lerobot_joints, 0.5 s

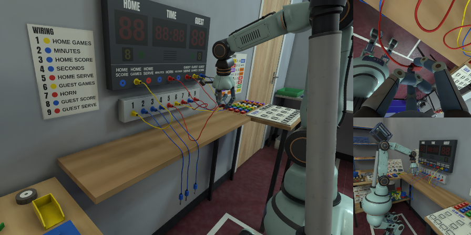R joints 5 -13 114 -13 66 87, 327 -83 1037, 3 -23 -97, 6 -97 23, 22, tips 0 28 100, 13 4 146, -13 5 146. Torso joints 154. Base. Camera -92 719 1262, 62 -72 -32, -74 -67 5
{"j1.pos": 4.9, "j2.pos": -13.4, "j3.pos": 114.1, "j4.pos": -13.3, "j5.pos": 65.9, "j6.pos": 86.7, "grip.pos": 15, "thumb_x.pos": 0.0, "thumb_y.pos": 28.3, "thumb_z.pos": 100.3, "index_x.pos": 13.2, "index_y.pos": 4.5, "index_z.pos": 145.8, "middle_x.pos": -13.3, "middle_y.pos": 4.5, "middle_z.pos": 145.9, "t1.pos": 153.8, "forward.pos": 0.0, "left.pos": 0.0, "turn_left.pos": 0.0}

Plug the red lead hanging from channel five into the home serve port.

{"j1.pos": -16.2, "j2.pos": -14.0, "j3.pos": 103.3, "j4.pos": -36.3, "j5.pos": 74.8, "j6.pos": 85.1, "grip.pos": 5, "thumb_x.pos": 0.0, "thumb_y.pos": 28.2, "thumb_z.pos": 100.3, "index_x.pos": 4.1, "index_y.pos": 3.6, "index_z.pos": 142.3, "middle_x.pos": -3.4, "middle_y.pos": 3.5, "middle_z.pos": 141.8, "t1.pos": 153.8, "forward.pos": 0.2, "left.pos": 0.0, "turn_left.pos": 0.0}
